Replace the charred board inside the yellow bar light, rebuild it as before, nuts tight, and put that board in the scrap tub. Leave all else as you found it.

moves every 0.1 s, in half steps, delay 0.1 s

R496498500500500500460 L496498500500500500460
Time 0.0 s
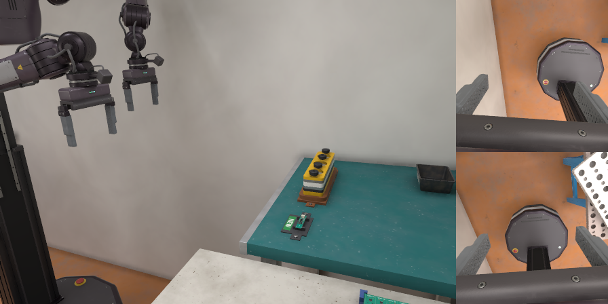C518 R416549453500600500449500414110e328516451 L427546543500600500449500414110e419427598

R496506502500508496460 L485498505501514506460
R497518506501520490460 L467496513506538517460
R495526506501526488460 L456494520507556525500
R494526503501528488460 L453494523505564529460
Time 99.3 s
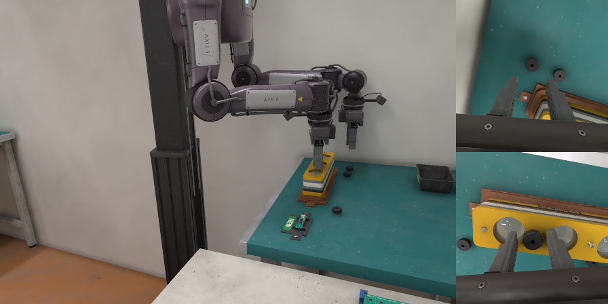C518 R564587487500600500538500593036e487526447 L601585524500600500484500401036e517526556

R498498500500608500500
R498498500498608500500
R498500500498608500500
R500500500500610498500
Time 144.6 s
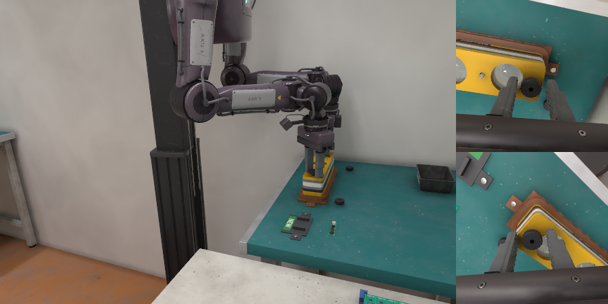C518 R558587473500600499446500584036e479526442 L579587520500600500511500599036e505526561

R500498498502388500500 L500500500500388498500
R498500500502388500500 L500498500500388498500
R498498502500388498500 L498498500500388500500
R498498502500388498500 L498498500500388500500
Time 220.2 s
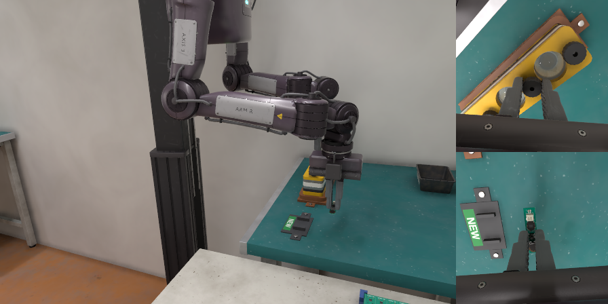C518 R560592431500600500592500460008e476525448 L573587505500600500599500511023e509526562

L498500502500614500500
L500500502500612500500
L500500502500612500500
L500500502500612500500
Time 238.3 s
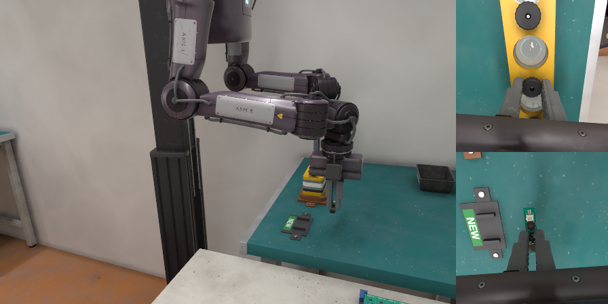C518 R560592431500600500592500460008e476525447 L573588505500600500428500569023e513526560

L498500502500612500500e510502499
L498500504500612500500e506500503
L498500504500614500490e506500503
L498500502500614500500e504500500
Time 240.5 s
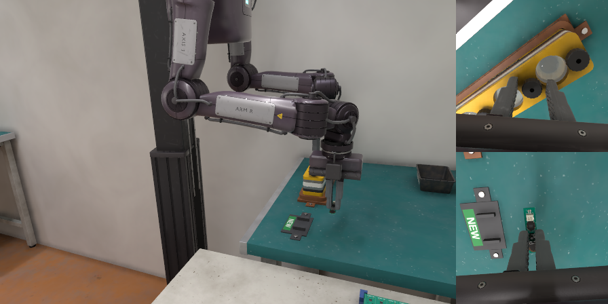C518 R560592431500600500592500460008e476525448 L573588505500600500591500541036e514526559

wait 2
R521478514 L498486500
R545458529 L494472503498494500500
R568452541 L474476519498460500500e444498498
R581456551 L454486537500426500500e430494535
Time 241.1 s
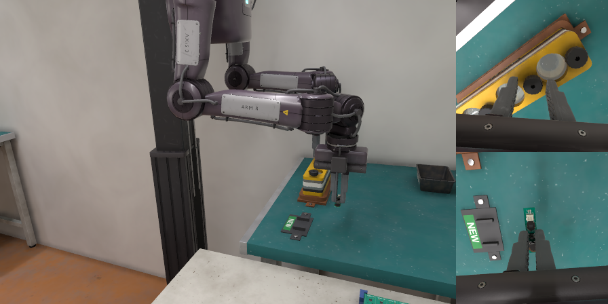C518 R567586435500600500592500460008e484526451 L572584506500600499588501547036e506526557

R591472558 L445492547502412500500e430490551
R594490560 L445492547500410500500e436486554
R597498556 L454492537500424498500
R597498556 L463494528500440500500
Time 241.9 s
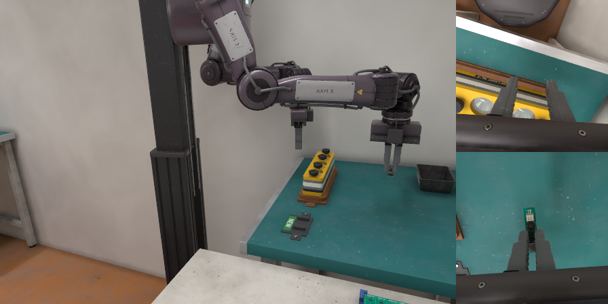C518 R609582459499600499592501460008e524518448 L556581518500600500520500598036e489521571

R526498517
L496500500500500500500
R496498502
hold
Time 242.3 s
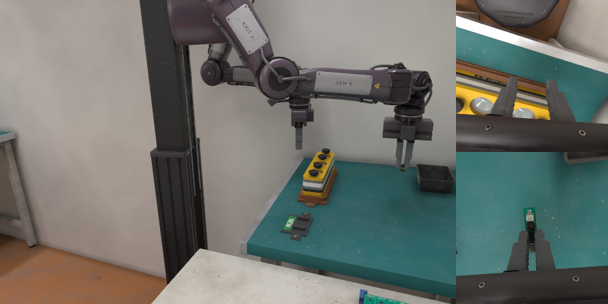C518 R614581463499600500592500460008e527516448 L556582518500600500521500598036e489521571

hold
hold
L500500500
L500500498
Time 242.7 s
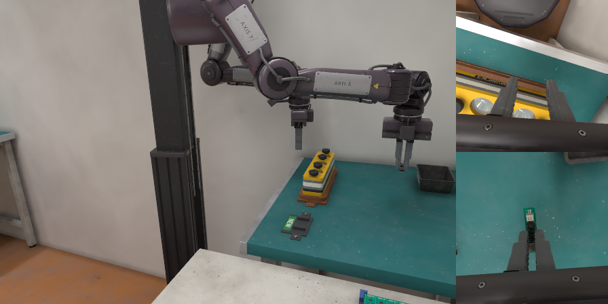C518 R615582463500600500592500460008e527516448 L557582518500600500521500598036e489521571

hold
hold
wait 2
R496498498 L498500498 B500500501
R495498493500502500500 L496500496500502500500 B500500503
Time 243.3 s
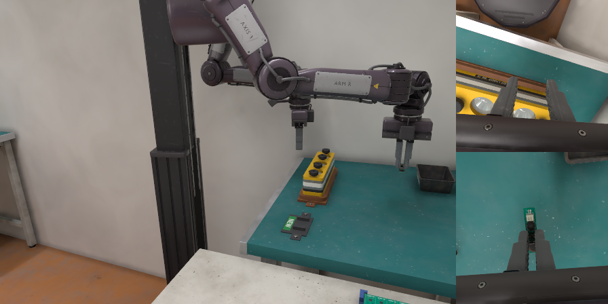C518 R614581463500600500592500460008e527516448 L557582518500600500521500598036e490522571

R493498489 L497498494 B500501505
R493498487500502498500 L497498492500502500500 B501501506
R491498485500504498500 L497500492500502500500 B501501507
R490500481500504500500 L497500490500504500500 B501501508
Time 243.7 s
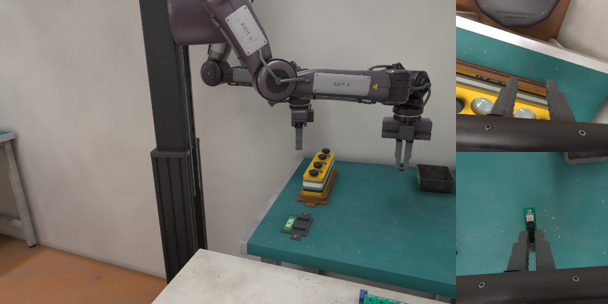C518 R614581463500600500592500460008e527517448 L557582518500600500520500598036e490522571

R490500479500504500500 L497498488500504500500 B501502510
R488498477500504500500 L497498486500504500500 B501502511
R487498474500506500500 L498500484500506500500 B501502512
R485498472500506500500 L496500483500506500500 B502502514
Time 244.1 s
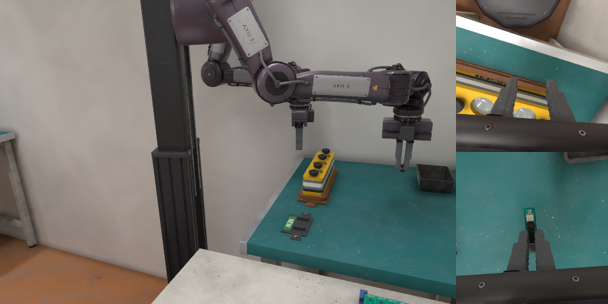C518 R614581462500600500591500459008e527519449 L557582518500600500521500598036e490523571

R483498470500506500500 L496500481500506500500 B502502515
R483498466500506500500 L496498479500506500500 B502502516
R482500464500506500500 L496498479500506498500 B502502517
R482500464500508500500 L494500477500508498500 B502503518
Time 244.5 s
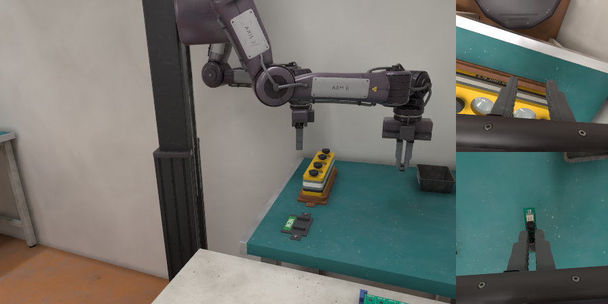C518 R614582462500600500592500460008e526521451 L557582517500600500521500598036e491523572

R482498462500508500500 L496500478500508500500 B502503519
R480498462500508500500 L496498476500508500500 B502503520
R478498460498508500500 L495498473498508500500 B502503520
R476498455498508500500 L495500473500508500500 B502503521
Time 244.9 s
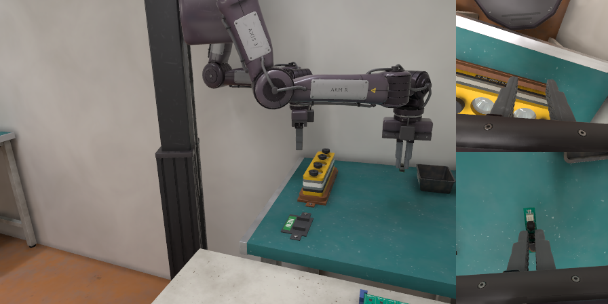C518 R614581462500600500591500459008e526522453 L557582518500600500521500598036e491524572

R477498453500510500500 L495500471500510500500 B502503522
R479500454500510500500 L497500472500510500500 B502503523
R476500455500508500500 L495500473500510500500 B502504523
R477498453500508500500 L495498473500508500500 B503504523
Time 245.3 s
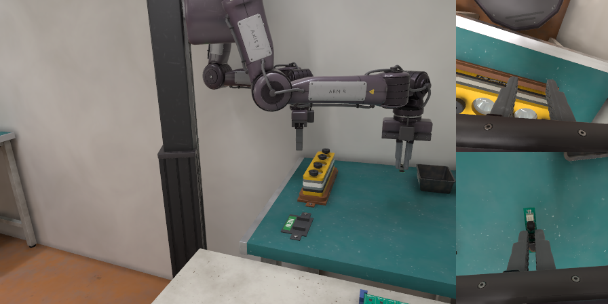C518 R614582462501600500591500460008e526524456 L557582517500600500521500598036e491525572

R477498453500510502500 L495498471498508500500 B503503523
R477498453500510500500 L495500469498510500500 B503503524
R475500451500510500500 L495500469500510500500 B502504524
R475498451500510500500 L495498471500510500500 B502504524
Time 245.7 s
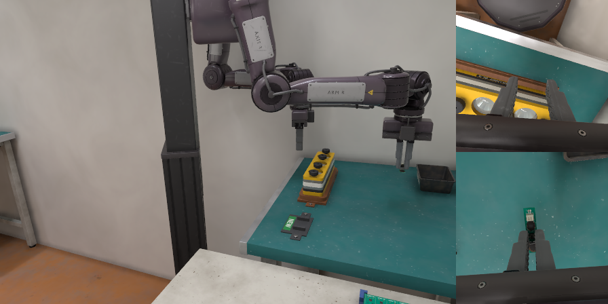C518 R614582462500600500591500459008e526525459 L557582517500600500521500598036e491526572

R475498453498510500500 L493498471500510500500 B502503524
R475498453498510500500 L495498471500510500500 B503503524
R477498451500510500500 L495500471500510500500 B503504523
R479498454500510500500 L495500471500508500500 B503504523
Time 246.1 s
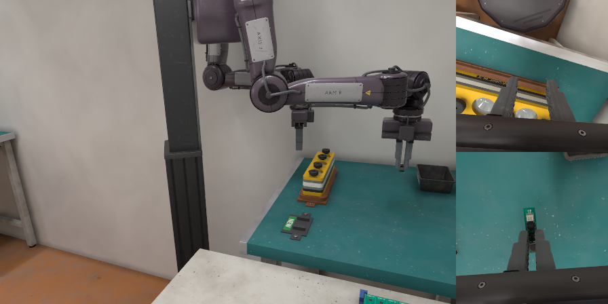C518 R614581462500600500591500459008e526526464 L557582517500600500522500598036e491526572

R476498455500508500500 L495500473498508500500 B502503523
R476498455500508500500 L495498473498510500500 B502503522
R476498455500510500500 L495498473500510500500 B502503521
R478498458498508500500 L494498475500508500500 B502503521
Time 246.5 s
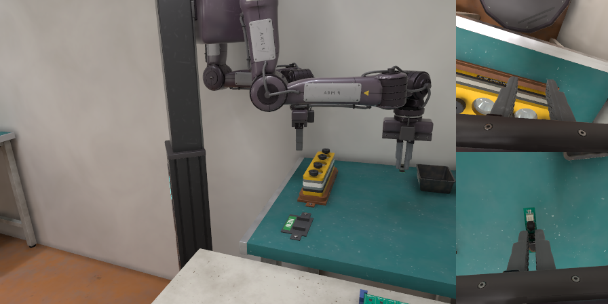C518 R614581461500600501591500459008e527526468 L557582517500600500522500598036e491526571

R480500460498508500500 L496500478500508500500 B502503521
R480498462500508500500 L494500475500508500500 B503503520
R479498466500508500500 L496498478500506500500 B502503519
R481498466500508500500 L496498479500506500500 B502503518
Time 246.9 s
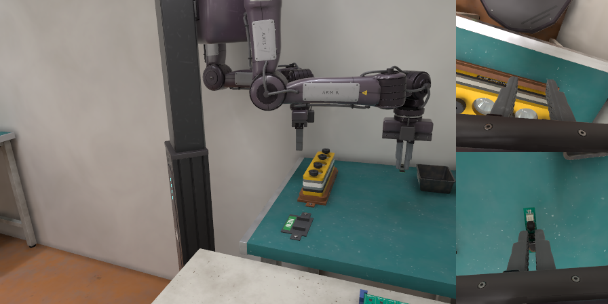C518 R614582462500600500591500459008e527526472 L557582517500600500521500598036e491526571

R481498466500506500500 L494498481498508498500 B502502516
R481498468500506500500 L494500481498506498500 B502502515
R485498470498506500500 L496500481500506500500 B501502515
R487498474498506500500 L498498484500506500500 B501502514
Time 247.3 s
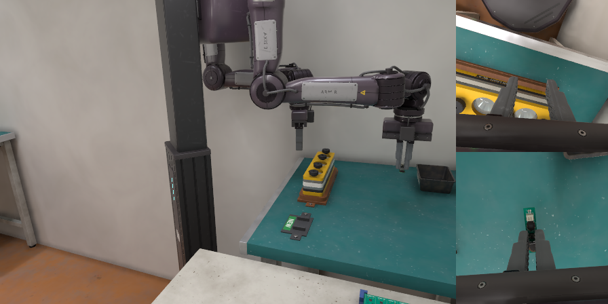C518 R614582462500600500591500459008e528526476 L557582517500600500521500598036e491526572

R486498476500504500500 L495498485500504500500 B501502512
R488498479500504500500 L495500487500504500500 B502502511
R490498483500504500500 L497500490500504500500 B501501509
R491498485500504500500 L497498492500504500500 B501501508
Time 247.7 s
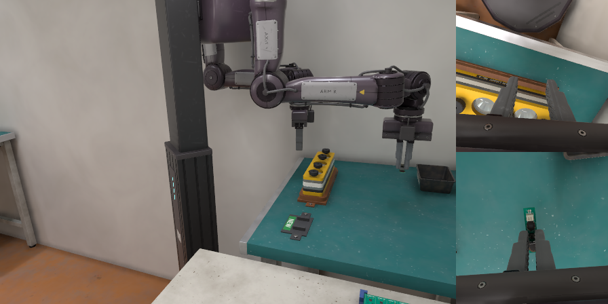C518 R614582462500600500591500459008e528526478 L557582517500600500521500598036e491526571

R491498487 L497498492 B501501507
R491498489500502500500 L497498494500502500500 B501501506
R495498493 L498500498 B500501504
R496498496 L498500498
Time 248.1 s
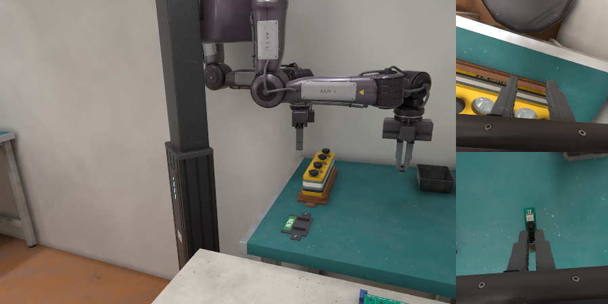C518 R614582462500600500591500459008e529526480 L557582517500600500521500598036e491526571

B500500501
hold
hold
R519498514
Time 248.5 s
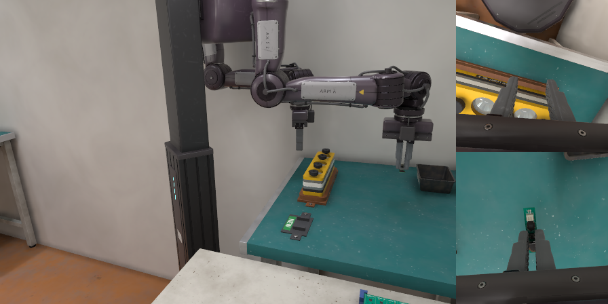C518 R614582462500600500591500459008e529526480 L557582517500600500521500598036e491526571

R541498528
R560498540
R574498548
R579498550
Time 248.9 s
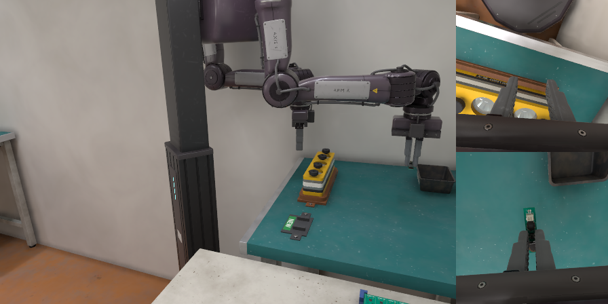C518 R627582470500600500591500460008e540526477 L557582517500600500521500598036e491526571

R577496550
R574496548
R572496546
R556496538
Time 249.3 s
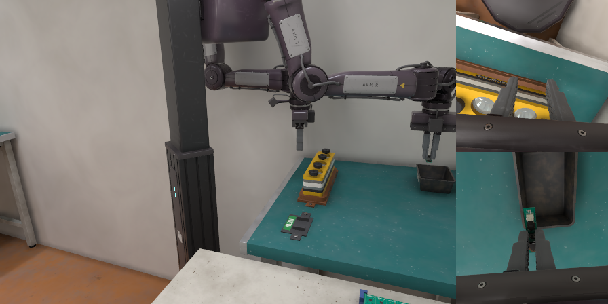C518 R645582481499600500591501459008e557522475 L557582517500600500521500598036e491526571

R540496526
R519498514
hold
hold
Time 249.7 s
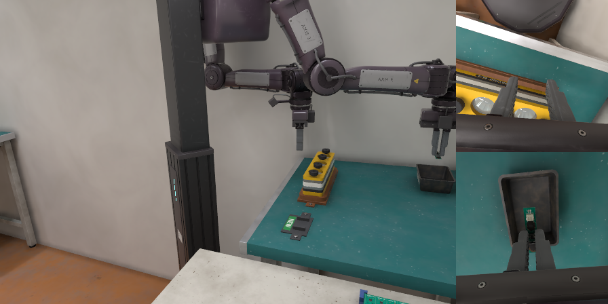C518 R651582484500600500591500459008e562520475 L557582517500600500521500598036e491526571

hold
hold
R498498504
hold
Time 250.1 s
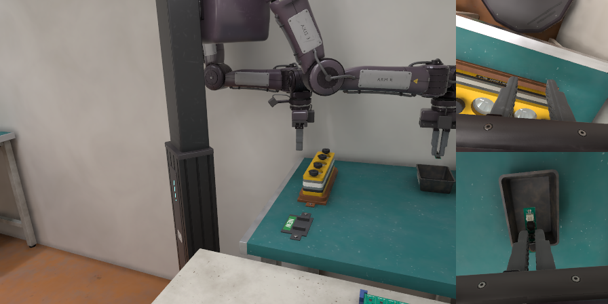C518 R650582484500600500591500459008e562520475 L557582517500600500521500598036e491526571

R498496504
hold
hold
hold
R500520500
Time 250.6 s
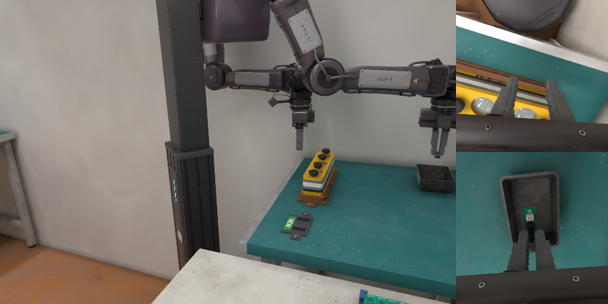C518 R650581485500600500591500459008e562520475 L557582517500600500521500598036e491526571

R502544502
R502562502
R502568502
R500564502
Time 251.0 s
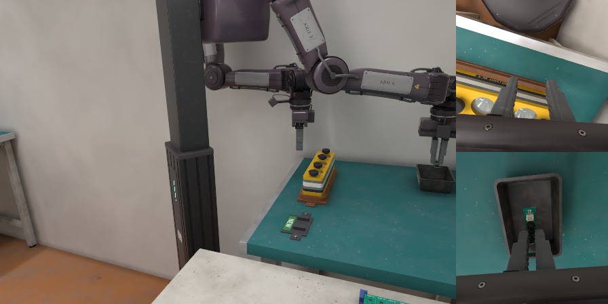C518 R651593485499600500591501459008e566518473 L557582517500600500521500598036e491526571

R498552500500498498500
R496538500
R496524500500500498514
R498510502
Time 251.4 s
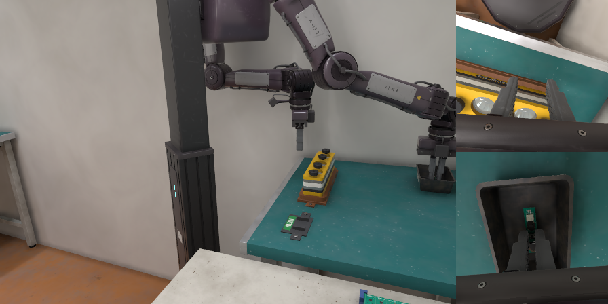C518 R651604485500600500592500460008e569516472 L557582517500600500521500598036e491526571

R498502502
hold
hold
hold
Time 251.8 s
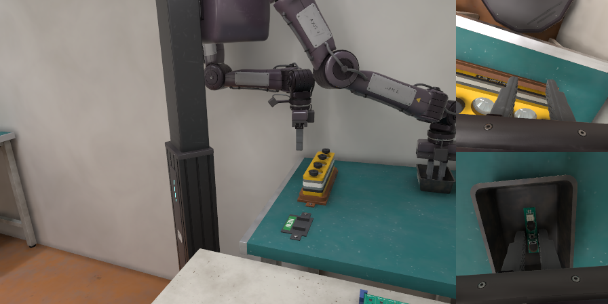C518 R652605485500600500592500460022e569516472 L557582517500600500521500598036e491526571

hold
hold
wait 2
R498472502
R496446502500500500528
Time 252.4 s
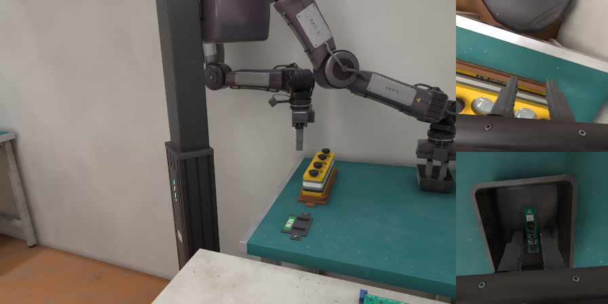C518 R652603485500600500592500460022e568517472 L557582517500600500521500598036e491526571

R490428499
R479420494
R457430484
R438448476
